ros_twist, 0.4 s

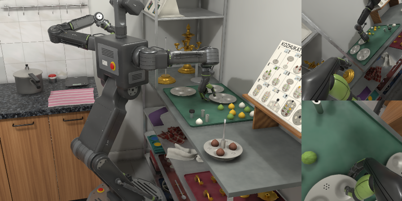R 540 -199 34, 53 -30 -79, -69 38 -61, 26, tips 15 27 125, 24 67 126, 7 68 125, -10 40 66, -21 39 59. L 231 345 313, 11 -11 -99, -72 67 -16, 96, tips 15 12 123, 21 -106 124, 4 -106 125, -13 -107 122, -28 -104 102. Base. Camera -961 -1506 800, 57 73 -37, 78 -62 -1

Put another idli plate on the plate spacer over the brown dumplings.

right_twist: {linear: {x: 0.000, y: 0.001, z: 0.029}, angular: {x: -0.35, y: -0.64, z: 0.02}}
right_gripper: {position: 0.026}
right_thumb: {thumb_x: 0.000, thumb_y: 0.000, thumb_z: 0.000}
right_index: {index_x: 0.000, index_y: 0.000, index_z: 0.000}
right_middle: {middle_x: 0.000, middle_y: 0.000, middle_z: 0.000}
right_ring: {ring_x: 0.000, ring_y: 0.000, ring_z: 0.000}
right_little: {little_x: 0.000, little_y: 0.000, little_z: 0.000}
left_twist: {linear: {x: 0.000, y: 0.000, z: 0.000}, angular: {x: 0.00, y: 0.00, z: 0.00}}
left_gripper: {position: 0.096}
left_thumb: {thumb_x: 0.000, thumb_y: 0.000, thumb_z: 0.000}
left_index: {index_x: 0.000, index_y: 0.000, index_z: 0.000}
left_middle: {middle_x: 0.000, middle_y: 0.000, middle_z: 0.000}
left_ring: {ring_x: 0.000, ring_y: 0.000, ring_z: 0.000}
left_little: {little_x: 0.000, little_y: 0.000, little_z: 0.000}
cmd_vel: {linear: {x: 0.000, y: 0.000}, angular: {z: 0.000}}
